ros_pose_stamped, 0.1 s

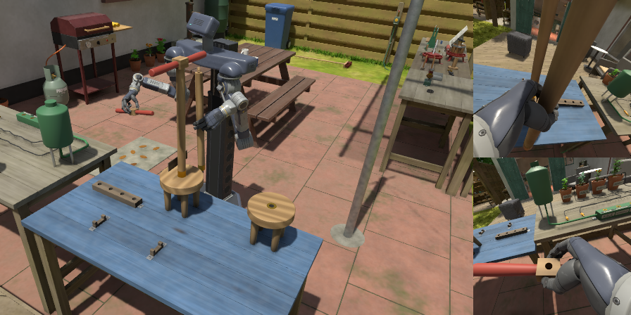R 286 -378 916, 18 72 -67, 97 -24 0, 37, tips 15 18 124, 24 68 125, 5 73 125, -10 43 56, -22 42 51. L 404 281 1086, 30 -74 -60, -93 -38 0, 0, tips 15 -39 121, 22 -51 122, 6 -56 122, -10 -45 57, -22 -42 51. Base. Camera 1504 1366 1827, -69 -52 -51, -63 77 7
right_pose: {position: {x: 0.2857, y: -0.3776, z: 0.9160}, orientation: {x: -0.718, y: -0.564, z: -0.321, w: 0.250}}
right_gripper: {position: 0.0369}
right_thumb: {thumb_x: 0.0150, thumb_y: 0.0184, thumb_z: 0.1244}
right_index: {index_x: 0.0237, index_y: 0.0677, index_z: 0.1255}
right_middle: {middle_x: 0.0053, middle_y: 0.0728, middle_z: 0.1254}
right_ring: {ring_x: -0.0105, ring_y: 0.0425, ring_z: 0.0558}
right_little: {little_x: -0.0220, little_y: 0.0420, little_z: 0.0509}
left_pose: {position: {x: 0.4040, y: 0.2807, z: 1.0863}, orientation: {x: 0.743, y: -0.500, z: 0.370, w: 0.249}}
left_gripper: {position: 0.0000}
left_thumb: {thumb_x: 0.0154, thumb_y: -0.0388, thumb_z: 0.1210}
left_index: {index_x: 0.0223, index_y: -0.0511, index_z: 0.1219}
left_middle: {middle_x: 0.0065, middle_y: -0.0562, middle_z: 0.1223}
left_ring: {ring_x: -0.0102, ring_y: -0.0447, ring_z: 0.0569}
left_little: {little_x: -0.0221, little_y: -0.0421, little_z: 0.0513}
base: {forward: 0.0000, left: 0.0000, turn_left: 0.000}

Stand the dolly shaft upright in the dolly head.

right_pose: {position: {x: 0.2864, y: -0.3780, z: 0.9159}, orientation: {x: -0.718, y: -0.564, z: -0.321, w: 0.251}}
right_gripper: {position: 0.0224}
right_thumb: {thumb_x: 0.0177, thumb_y: 0.0455, thumb_z: 0.1173}
right_index: {index_x: 0.0214, index_y: 0.0529, index_z: 0.1214}
right_middle: {middle_x: 0.0055, middle_y: 0.0633, middle_z: 0.1223}
right_ring: {ring_x: -0.0107, ring_y: 0.0428, ring_z: 0.0555}
right_little: {little_x: -0.0215, little_y: 0.0420, little_z: 0.0508}
left_pose: {position: {x: 0.4048, y: 0.2804, z: 1.0868}, orientation: {x: 0.743, y: -0.500, z: 0.368, w: 0.249}}
left_thumb: {thumb_x: 0.0111, thumb_y: -0.0618, thumb_z: 0.1101}
left_index: {index_x: 0.0211, index_y: -0.0440, index_z: 0.1192}
left_middle: {middle_x: 0.0061, middle_y: -0.0508, middle_z: 0.1191}
left_ring: {ring_x: -0.0105, ring_y: -0.0431, ring_z: 0.0560}
left_little: {little_x: -0.0217, little_y: -0.0421, little_z: 0.0513}
base: {forward: -0.0062, left: 0.0445, turn_left: 0.014}
